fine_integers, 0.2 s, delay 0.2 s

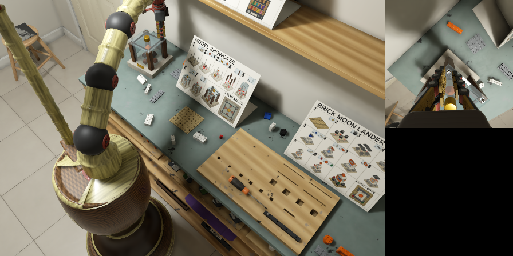R 670 487 189, 0 0 -100, -48 -88 0, 15. Base. Camera -65 -753 1298, 35 47 -81, 79 -61 -1
66956,48732,18888,-30422,7726,38,1461,0,0,0

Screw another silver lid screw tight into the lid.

66977,48087,18878,-30376,-7747,-24,1464,-2,5,1
